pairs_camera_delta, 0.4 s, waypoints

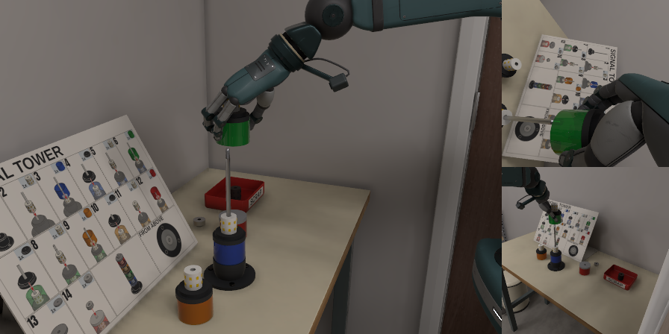R -30 -67 837, -31 64 71, -82 20 -54, 51, tips 15 13 125, 24 79 126, 6 79 125. Camera 506, 0 -94 -34

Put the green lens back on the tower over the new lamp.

position x=-6 y=+54 z=+11 rotation rx=-1.7 ry=+1.2 rz=-0.8 grip=-15 thumb thumb_x=+0 thumb_y=+17 thumb_z=-2 index index_x=-1 index_y=-9 index_z=-1 middle middle_x=+0 middle_y=-8 middle_z=-2
